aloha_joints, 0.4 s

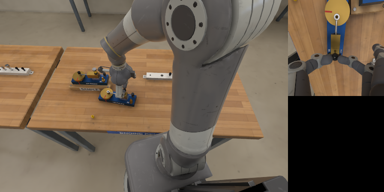R joints 6 8 24 126 -19 54 35, 444 118 109, 0 0 -100, 89 -46 0, 11, tips 0 -20 158, 30 102 173, 0 14 160, -30 102 173. Torso joints 745. Base. Camera 6 137 720, 51 -15 -85, -28 -96 0
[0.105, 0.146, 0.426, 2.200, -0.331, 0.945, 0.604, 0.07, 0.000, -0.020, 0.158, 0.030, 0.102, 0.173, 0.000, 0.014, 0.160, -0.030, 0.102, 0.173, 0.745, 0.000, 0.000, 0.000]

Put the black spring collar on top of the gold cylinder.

[0.103, 0.150, 0.426, 2.206, -0.331, 0.934, 0.611, 0.00, 0.000, -0.017, 0.156, 0.030, 0.102, 0.173, 0.000, 0.010, 0.158, -0.030, 0.101, 0.174, 0.745, 0.000, 0.000, 0.000]
